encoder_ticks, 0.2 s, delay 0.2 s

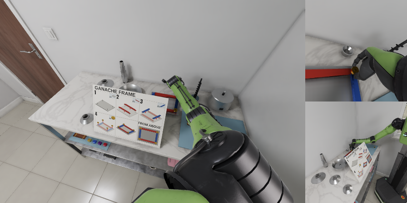R joints 27 39 57 -75 69, 502 -597 39, 0 0 -100, 9 -100 0, 7, tips 5 32 124, 25 63 125, 7 45 70, -10 42 62. Torso joints 797. Base. Head -38 48. Camera 112 -49 690, 53 -41 -74, -62 -79 0
2353,2491,2701,1190,2837,7,5,32,124,25,63,125,7,45,70,-10,42,62,797,0,0,2048,1616,2595

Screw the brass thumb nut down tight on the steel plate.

2352,2491,2703,1188,2838,0,20,44,120,16,53,122,7,45,70,-10,42,61,797,0,0,2048,1616,2595
